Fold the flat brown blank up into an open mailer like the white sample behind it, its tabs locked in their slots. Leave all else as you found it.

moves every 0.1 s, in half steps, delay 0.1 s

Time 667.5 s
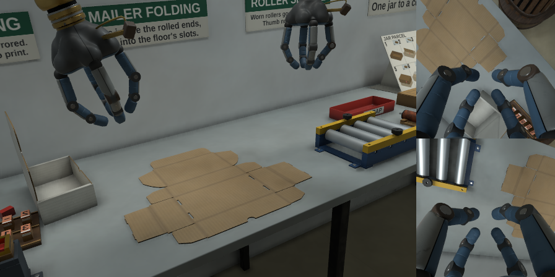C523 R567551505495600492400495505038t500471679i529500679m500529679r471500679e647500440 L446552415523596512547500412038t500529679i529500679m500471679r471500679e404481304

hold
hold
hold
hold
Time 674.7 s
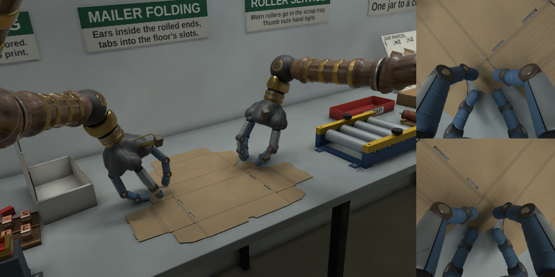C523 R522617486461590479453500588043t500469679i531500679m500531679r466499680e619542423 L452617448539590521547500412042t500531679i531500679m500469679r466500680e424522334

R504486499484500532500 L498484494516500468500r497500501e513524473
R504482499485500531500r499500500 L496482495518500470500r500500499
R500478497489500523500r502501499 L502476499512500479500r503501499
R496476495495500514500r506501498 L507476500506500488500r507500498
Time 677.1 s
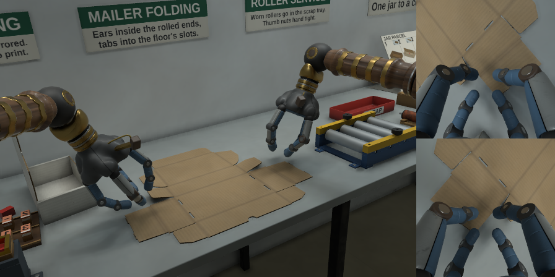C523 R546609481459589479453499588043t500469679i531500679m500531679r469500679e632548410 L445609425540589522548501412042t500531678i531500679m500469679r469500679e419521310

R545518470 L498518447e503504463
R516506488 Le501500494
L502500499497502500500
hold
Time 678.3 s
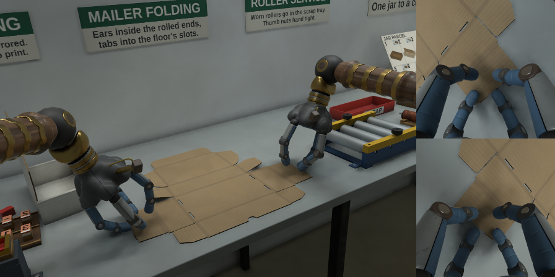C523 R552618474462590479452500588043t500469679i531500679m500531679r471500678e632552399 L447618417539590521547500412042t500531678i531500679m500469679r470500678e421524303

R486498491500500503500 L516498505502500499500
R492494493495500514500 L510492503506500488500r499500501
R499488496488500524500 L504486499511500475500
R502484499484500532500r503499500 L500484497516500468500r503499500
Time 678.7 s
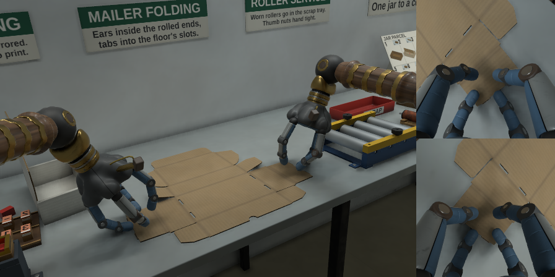C523 R551616474457587477453500588043t500469679i531500679m500531679r464501680e631552398 L448616418543587523548500412042t500531678i531500679m500469679r464500680e422525302

R503482500484500532500r506499499 L500480497518500470500r506500499
R499478496489500523500r509499498e511494515 L504476499511500477500r509500497
R494474492495500514500r512500496 L510474503508500487500r513500496
R491484491496498508500r514500495 L512484503r515500495e500500503
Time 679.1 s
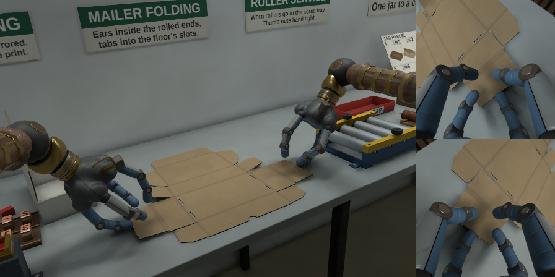C523 R551611474443576470453500588043t500468679i531500679m500531679r459500682e634551400 L447611418557576531548500412043t500531679i531500679m500469679r458500682e426529297

R491494491r517500494 Lr518499494
Rr518500494 Lr519499493
R491500491498500504500r518500494 Lr519499493
R491502491r518500494 Lr518499494
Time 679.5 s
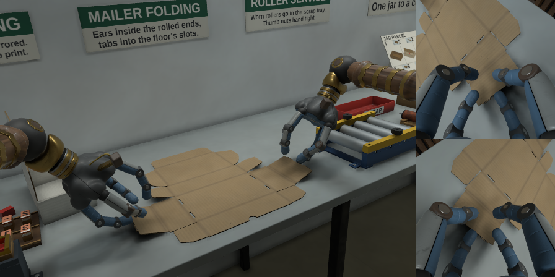C523 R552610474443576469453500588043t500468679i531500679m500531679r464500680e634551401 L447610418557576532548500412043t500531679i531500679m500469679r464501680e425528297

Rr516500494 Lr516499495
R487496489 L519496506501502494500
R481486487r510500497 L525486507r508499498
R478482487r505500500 L526482508r502499501
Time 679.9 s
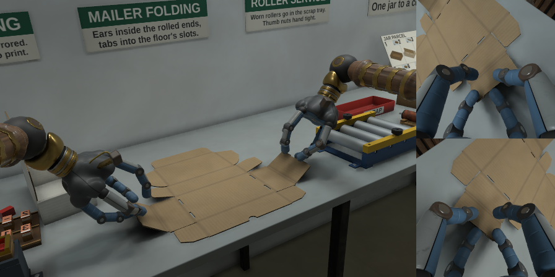C523 R551609474442576469453500588043t500468679i531500679m500531679r477500674e634551400 L447609418558575531547500412043t500531679i531500679m500469679r480500673e425528297

R481482487r500500503 L523482508r496499504
R483484487r495500504 L520482507r493500505
R483486487r492500505 L519486506r490500506
R496490495502500499500r490500505 L504490499500500503500r489500505
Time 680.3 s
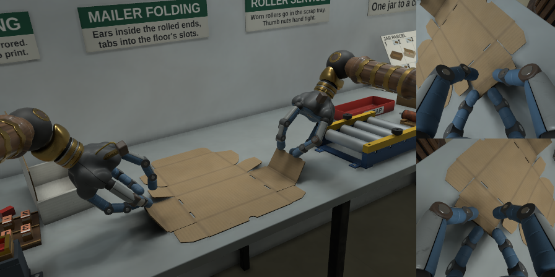C523 R548605472442575469453500588043t500469679i531500679m500531679r480500675e633552399 L451605420559575531547500412042t500531678i531500679m500469679r480499675e425528297

R519494506504500492500r489500505 L482494489497500510500r488500505
R528494512508500484500r490500504 L475494486492500516500r489500504
R521490509512500476500r496500501 L485490489488500524500r496501501
R510490503510500480500r499500499 L492492493490500520500r500501499e472468516
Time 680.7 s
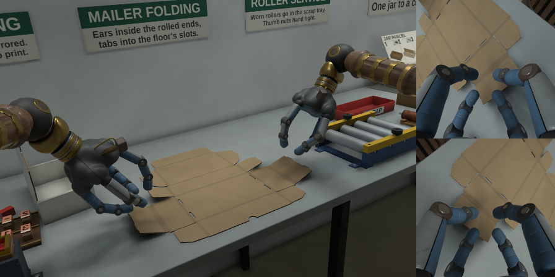C523 R551604474449581473453500588043t500469679i531500679m500531679r469500680e634552399 L447604418551581527547500412042t500531678i531500679m500469679r467499680e422525297

R504494499506500491500 L498494497495500511500
hold
R502500499500500500500 L502498499500500500500
hold
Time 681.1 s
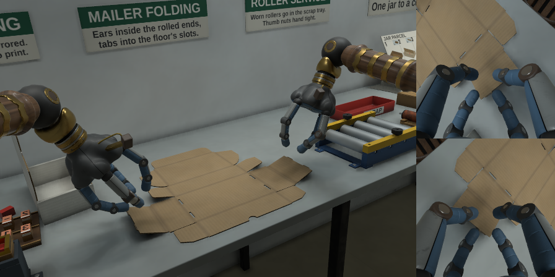C523 R552603474454586476453500588043t500469679i531500679m500531679r469500679e634551400 L447603417545586524547500412043t500531679i531500679m500469679r469500679e418521298

R485500513 L508498504501504504500
R458498538e501470569 L519496513502514513500
R439506552e490462589 L528494522503520520500
R432520552500500503500 L529492526501522522500
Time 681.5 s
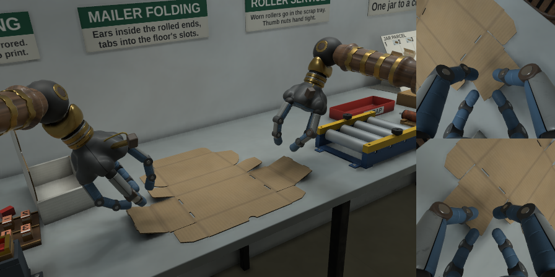C523 R546603480455586475452500588043t500469679i531500679m500531679r469500679e634548406 L449603419541588522541504409043t500531679i531500679m500469679r469500679e417520301

R428530540499500506500 L530494525501524522500
R428536533499500506500 L532494524501524522500
R444530521501502504500 L536498526501524519500
R476514508 L538502532500524517500
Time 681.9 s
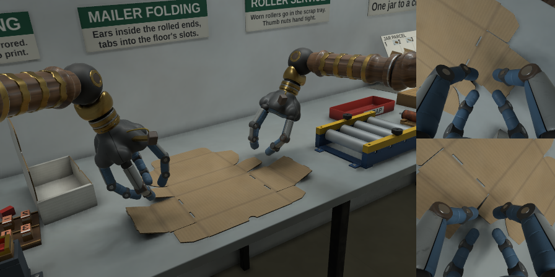C523 R529611488453584473452501587043t500469679i531500679m500531679r469500679e626542422 L455602426530594516523509403043t500531679i531500679m500469679r469500679e414515312

L542504537500524517500e505482581
L543504538500526517500
L543504538500526517500
L540506538499526516500
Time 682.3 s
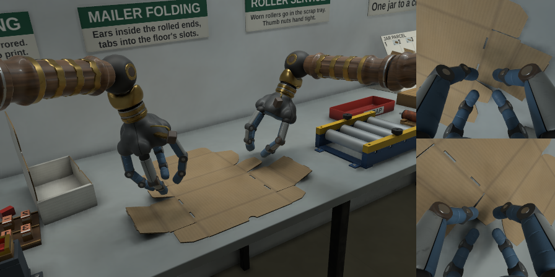C523 R528612489452584474453500588043t500469679i531500679m500531679r469500679e623541423 L464604435518598509499510400043t500531679i531500679m500469679r469500679e415511333

L542508537498526514500
L545512534496526515500
R500498497 L551524532493524515500e544488594
R500498497 L558540529488522514500e561494601
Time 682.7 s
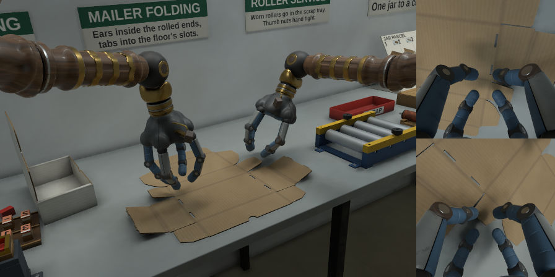C523 R528612489452584474453500588043t500469679i531500679m500531679r469500679e624541423 L472607442510599504481506402043t500531679i531500679m500469679r469500679e420509347

L550552521488516511500e565506582
L523558508495508506500
L503552498
L496540495502500499500
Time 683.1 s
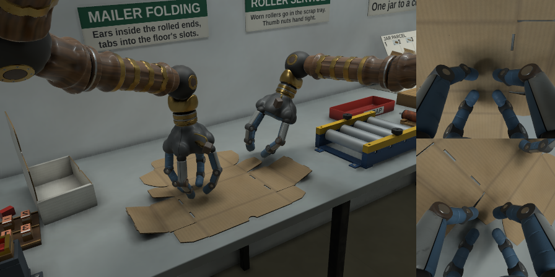C523 R528612489452584474453500588043t500469679i531500679m500531679r469500679e623541423 L480619447503600495471496404043t500531679i531500679m500469679r469500679e431510363

L498530494
L501528492
Lt500501501m497498502r497497503
Li499500499r497498502
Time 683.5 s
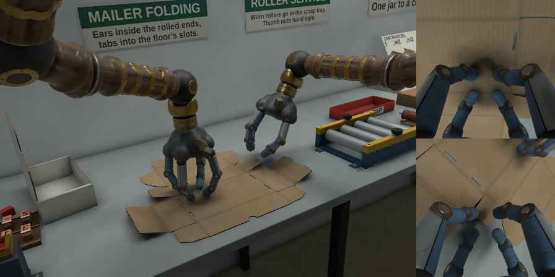C523 R528612489452584474453500588043t500469679i531500679m500531679r469500679e623541423 L479620447503600497471498404041t500531678i531500679m502470677r471502677e432511363

Lt500498499i494500498m498503500r502498500
Lt500495498i491500496m498505498r504498498
Lm498506498r505498498
Lt500494498i494500497m499506498r506499498
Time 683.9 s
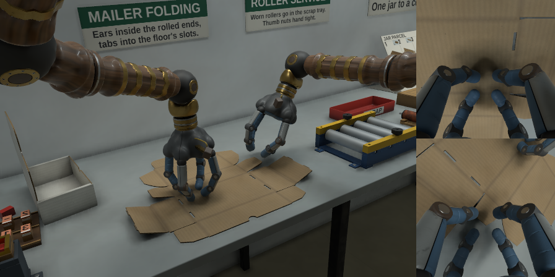C523 R528612489452584474453500588043t500469679i531500679m500531679r469500679e623541423 L479620447503600496471497404036t500529677i525500676m501473676r473500675e432511363

R499498498 L502524496t500494498i494500497m499506498r506500498
Li495500498r505501499
R499498498
Lt500497500i499500500r500501500
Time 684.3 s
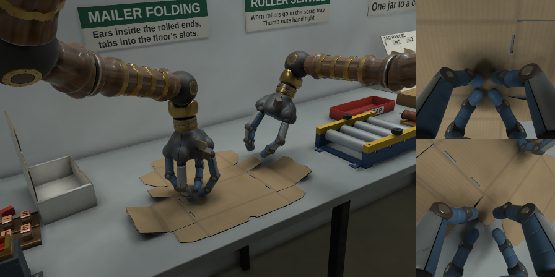C523 R528612489452584474453500588043t500469679i531500679m500531679r469500679e623541423 L479621446503600494471495404026t500526675i518500673m500480673r480500673e433512364

R499502498 Lt500498501i501500501m500499501r498500501
R489520495 Li502500501m500498501
R479536488 Li503500501m500497502r497500502
R473526483498500504500 Lt500499501i503500501r496500502
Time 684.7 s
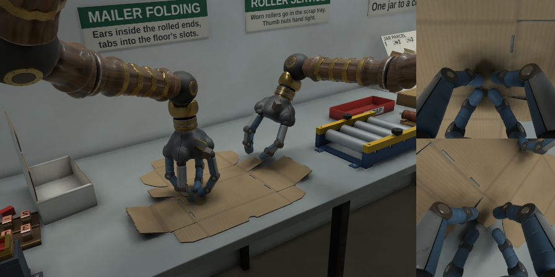C523 R525616487452584474453500588043t500469679i531500679m500531679r469500679e621542423 L479621446503600494471495404026t500526675i520500674m500480673r480500673e433511364

R471504484495500511500 Lm500496502
R481486491492500516500 Lt500500501i502500501r495500502
R491476494491500519500
R488464494491500519500e505498504 Lt500500502
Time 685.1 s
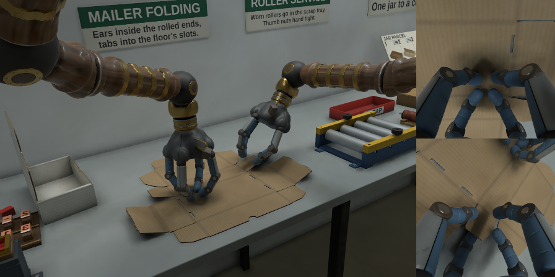C523 R521615485445578470453500588043t500469679i531500679m500531679r468500679e620542422 L479621446503600494471495404026t500526675i521500674m500480673r479500673e433511364

R480458490492500516500 Lt500499501i500500501m500497502r497500502
R471462484495500511500 Lt500498501i499500500m500498502r499500502
R460470479
R455482476 Lr498500502
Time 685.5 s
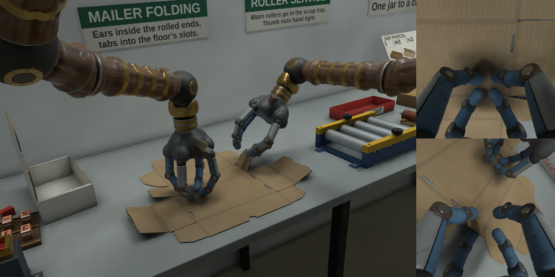C523 R516606482438571467453500588043t500469679i531500679m500531679r467500679e620543421 L479621446503600494471495404027t500527675i521500675m500480673r479500674e433511364

R455494476r503500499 Li501500501m500497502
R457504479 Lt500499501i503500501m500495502r496500502
R461512481r503500499 Lt500500502i504500502m500494503r495500503
R467520482 Lt500501502r494500503
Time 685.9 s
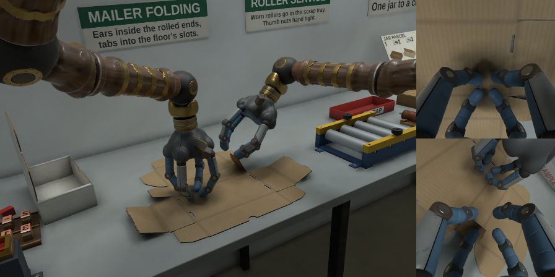C523 R506606477438571467452500588043t500468679i531500679m500531679r468500679e617544421 L479621446503600494471495404027t500527675i521500675m500480674r479500674e433511364

R471524484r502500500 Li504500502m500494503
R476528488e486494508 Lm500493503r493500503
R484526492500500500500e490494510 Lt500502502i505500502
R503496500502500496500r499500500
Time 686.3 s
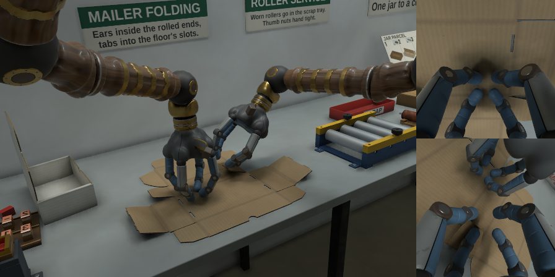C523 R500611474438571466452500588043t500468679i531500679m500531679r471500678e613544421 L479621446503600494471495404028t500527676i522500675m500479674r478500674e433511364

R521466509502500493500
R536460518504500495500 Lt500501502i503500501m500495503r495500503
R543464521504500495500r498500501 Lt500500501i501500500m500496502r496499502
R546464523504500492500
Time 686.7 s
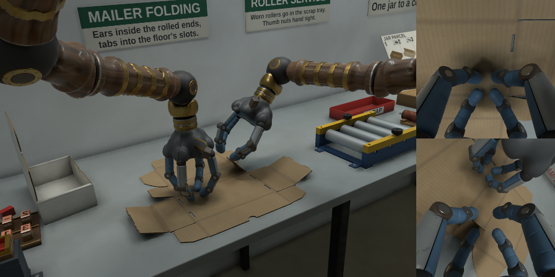C523 R506606477441574468453499588043t500468679i531500679m500531679r470500678e615543421 L479621446503600494471495404029t500527676i524500676m500478674r478501674e433511364

R547460517505500489500 Lm500497502
R548466485509500481500 Lt500499501i499500500r497499502
R548476450513500473500e530518463 Lt500498501m500498502r498499502
R537488428517500475500e524530438 Li498499499m500499501r499499501
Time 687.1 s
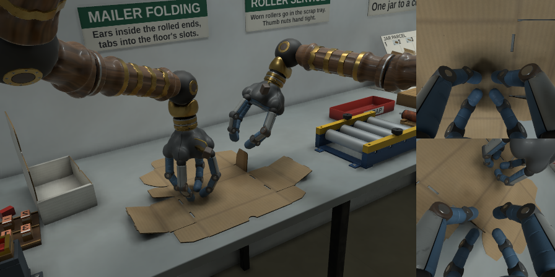C523 R518598475451584475453499588043t500468679i531500679m500531679r469500679e623545416 L479621446503600494471495404029t500527676i523501675m500478674r478501674e433511364

R525498422520502480500e510540419
R514506428521504485500e497542411 Lt500499501i500500501m500498502r497500502
R507508438521502487500 Li502500501m500497502r496500502
R503506446517502490500 Lt500500501m500496502
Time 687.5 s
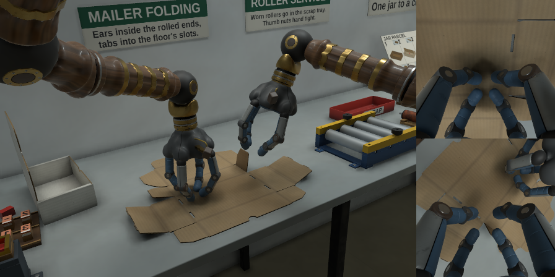C523 R523598462460591489455490589043t500468679i531500679m500531679r469500679e625553401 L479621446503600494471495404029t500527676i523500675m500478674r478500674e433511364

R501506457512502493500e467526420 Lt500501501i503500501m500495502r495500502
R500502470509502496500e461520432 Lm500494503r494500503
R501500477508502494500e477510455 Lt500501502
R502502476508500494500e504504475 Lt500500501i501500500m500497502r496500502
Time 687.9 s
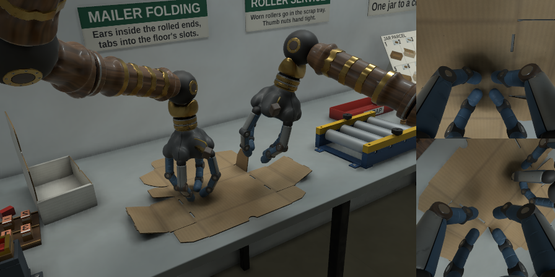C523 R524598455463593500456483588043t500468679i531500679m500531679r469500679e618559382 L479621446503600494471495404029t500527676i524500675m500478674r478500674e433512364

R504502475509500496500e523500488 Lt500499501i499500500m500498502r497500502
R505500476509502496500e536496501
R502500472508502494500e547492513
R495504449514502492500e567484528
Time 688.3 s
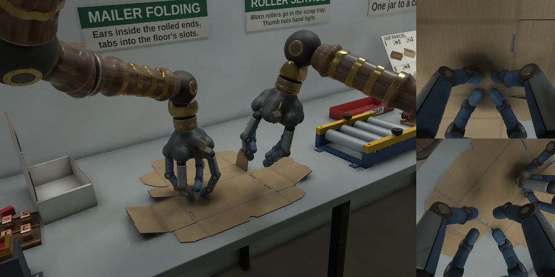C523 R525598450466594507457478587043t500468679i531500679m500531679r469500679e623559379 L479621446503600494471495404029t500527676i523500675m500478674r478501674e433511364

R488508429519502491500e574478540 Li501500501m500496502
R477514418519504489500e538486529 Lt500500501r496499502
R464520413517504485500e492500506 Li502500501
R455526411517504485500e464510492
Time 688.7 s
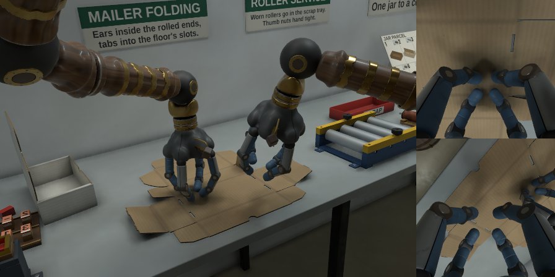C523 R522601434474594521457469585043t500468679i531500679m500531679r469500679e636555386 L479621446503600494471495404029t500527676i523500676m500478674r478501674e433511364

R453530415515504487500e451514484 Lm500495503r495499503
R452544431509502489500e445516476
R452556448e444514471
R469540471498500497500e466508480
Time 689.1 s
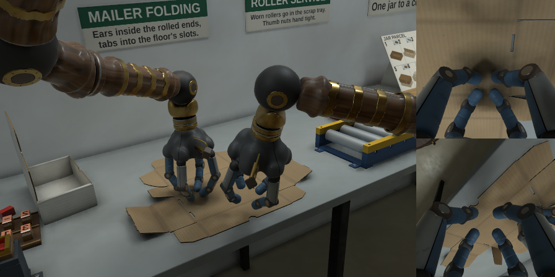C523 R512609418483594531456465582043t500468679i531500679m500531679r469500679e627558383 L479621446503600495471496404029t500527676i523500676m500478674r478500674e433512364

R490512490e488502494
hold
hold
hold
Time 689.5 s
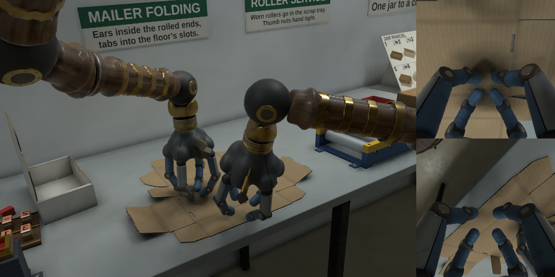C523 R509613415484594530455466583043t500468679i531500679m500531679r469500679e623559380 L479621446503600495471496404029t500527676i523500676m500478674r478500674e433511364

hold
R501502502
R502502503
hold
hold
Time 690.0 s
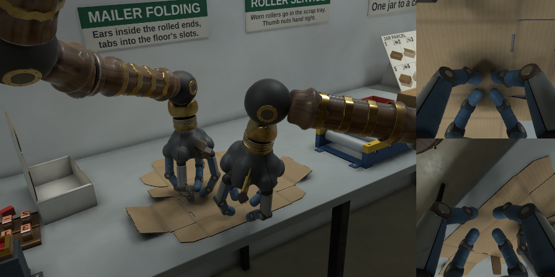C523 R509613415484594530455466583043t500468679i531500679m500531679r469500679e623559380 L479621446503600495471496404029t500527676i523500676m500478674r478500674e433511364

hold
R498512504e501498509
R498524507e501498519
R498524507
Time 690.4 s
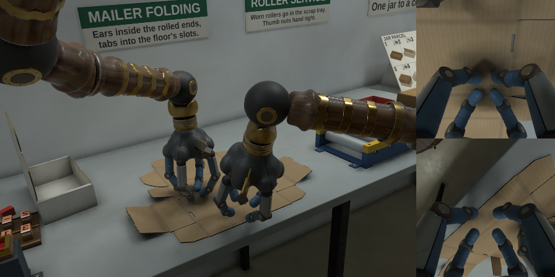C523 R509615416484594530455466583043t500468679i531500679m500531679r469500679e623558381 L479621446503600495471496404029t500527676i523500676m500478674r478500674e433511364

R499518506
R496510508
R493504515
R493502520t500499501
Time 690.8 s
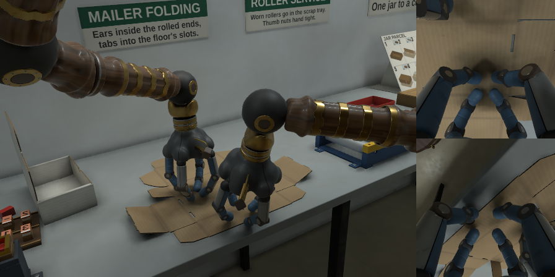C523 R508618418484594530455466583042t500469678i531500679m500531679r469500679e622558382 L479621446503600495471496404029t500527676i523500676m500478674r478500674e433512364

R493500520
R495500514
R497504510
hold
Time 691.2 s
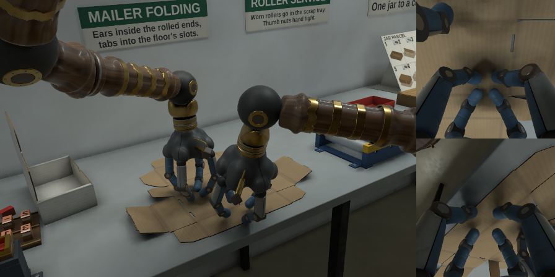C523 R507617420485595529455467583046t500466679i531500679m500531679r469500679e619559380 L479621446503600495471496404029t500527676i523500676m500478674r478500674e433512364

Rt500503500
R499506506504500502500
R499502506511500505500t500504499
R500500503516500508500t500505499
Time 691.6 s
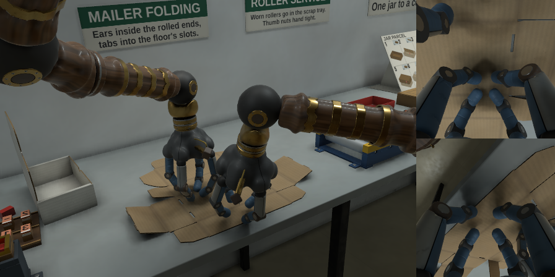C523 R507617420484594529455467583046t500466680i531500679m500531679r469500679e619559380 L479621446503600495471496404029t500527676i523500676m500478674r478500674e433512364

R501498502517500510500
R501496502517500510500t500507498
R501494502517500510500
R501494502517500510500t500509497e524488527
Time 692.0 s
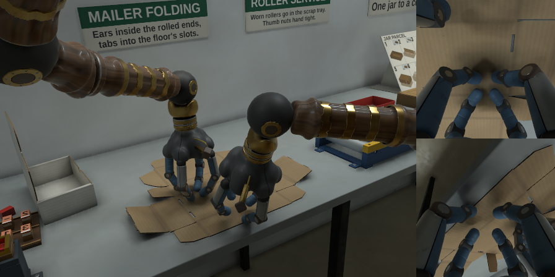C523 R507616420479590539457455579047t500465681i531500679m500531679r469500679e625558385 L479621446503600495471496404029t500527676i523500676m500478674r478500674e433512364

R500494500519502509500t500510496e520488530
R499492498517500510500
R499492498517500510500t500511496e515488531 Lt500501502i503500501
R500492500517502510500t500511496e511488532
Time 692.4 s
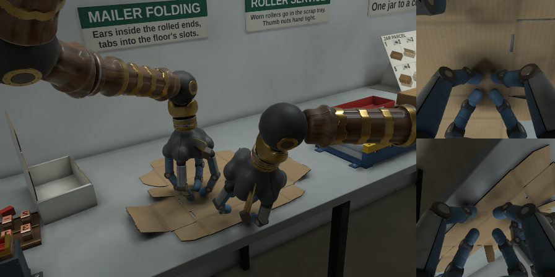C523 R507614419474583549460444573046t500465680i531500679m500531679r469500679e629555391 L479621447503600495471496404029t500526676i523499676m499478674r477500674e433511364

R500494500517500510500t500511495e508490529
R498492501516500508500t500512495e506492525 Lt500502502m501495503r495500503
R497492502510500507500 Li503501502r494500503
R496492505t500511495 Lt500503502m501494503
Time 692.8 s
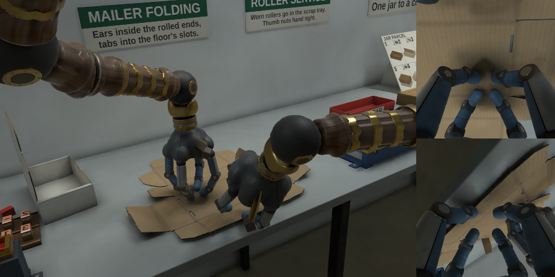C523 R508613419470576557463435567043t500469679i531500679m500531679r469500679e631553397 L479621447503600495471496404029t500526676i524499676m499477675r477500674e433512364

R498494504t500499500 Li504501502r493500503
R498492501t500493503
R500488503t500492504
R498484504
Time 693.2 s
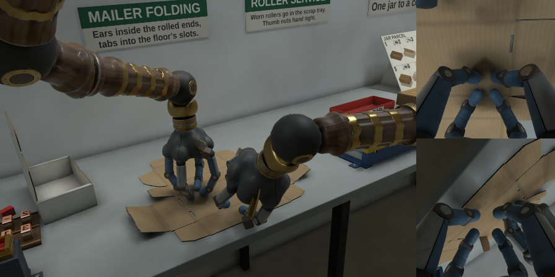C523 R507611420468575558464434566041t500471678i531500679m500531679r469500679e631553398 L479621447503600495471497404029t500526676i524500676m499477674r477500674e433512364

R498482507
R498484507499500498500 Li503500501r494500503
R506492491491500494500
R516502474483498490500
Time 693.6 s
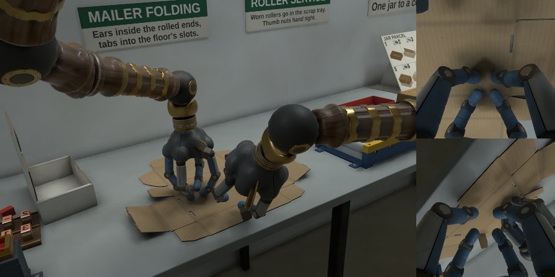C523 R507608421469576557464435567043t500469679i531500679m500531679r469500679e631553398 L479621447503600495471496404029t500526676i524499676m499477674r477500674e433512364

R525508484488488487500 Lt500502502m501495503r495500503
R534510502495478484500 Li501501501m501496503
R539510509500472483500
R539508509500470483500
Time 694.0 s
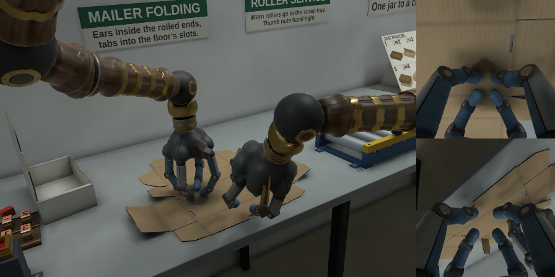C523 R513609418472583549449444566043t500469679i531500679m500531679r469500679e634551402 L479621447503600496471497404029t500526676i525499676m499477675r477500674e433512364

R536508508500470483500 Li502500501
R530510508501472482500e521474539
R524512505504472482500e513476535 Lm501495503r494500503
R521512505505472484500e508476539 Lt500503502i503500501m501494503
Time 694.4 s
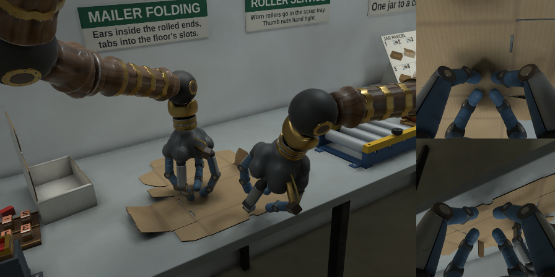C523 R520612420473586544429452551043t500469679i531500679m500531679r469500679e640544413 L479621447503600495471496404029t500526676i525500676m499477675r477500674e433511364

R519512506505472484500
R518510507505470484500
R519508509505470484500 Lt500502502i502500501m501495503r495500503
R519508509505474486500 Li501500501m501496503
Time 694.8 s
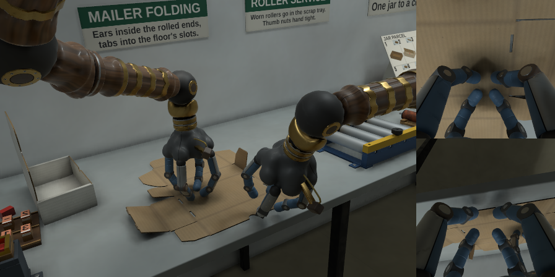C523 R524614422474587542414459530043t500469679i531500679m500531679r469500679e641538422 L479621447503600495471497404029t500526676i525500676m499477674r477500674e433512364

R511506505501484492500
hold
hold
hold
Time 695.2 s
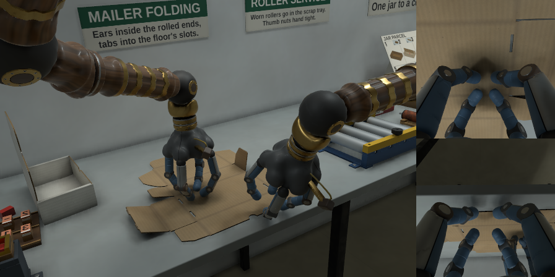C523 R526615422474588541409464521043t500469679i531500679m500531679r469500679e641534427 L479621447503600496471497404029t500526676i525500676m499477675r477500674e433511364

Li502500501m501495503
hold
Lr494500503
R500500497 Lt500503502m501494503
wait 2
R500500500
R497500500500502500500 Lt500502502m501495503r495500503
R489500498495512504500
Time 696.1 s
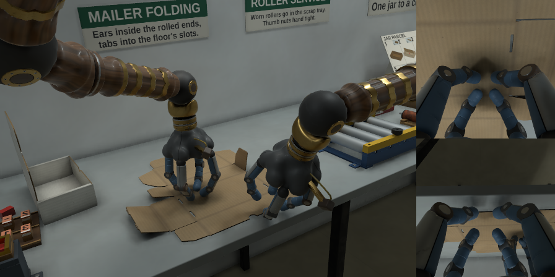C523 R526615422474588541409463521043t500469679i531500679m500531679r469500679e641534427 L479621447503600496471497404029t500526676i525500676m499477675r477500674e433511364

R478498497490524507500
R474498494487528509500
R472500493487530509500
R472500493489530508500
